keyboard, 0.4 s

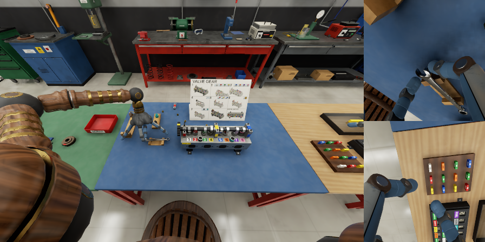R 863 444 240, 0 100 0, 79 0 61, 39, tips 0 -29 179, 145 0 158, 0 29 178, -140 0 163. L -244 670 447, 6 90 -42, -12 43 90, 25, tips 0 22 179, 142 0 161, 0 -22 179, -146 0 157. Base. Head 10 48. Camera 701, 0 75 66, 100 0 0

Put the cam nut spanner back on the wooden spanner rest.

R> x1 L> f4 s2
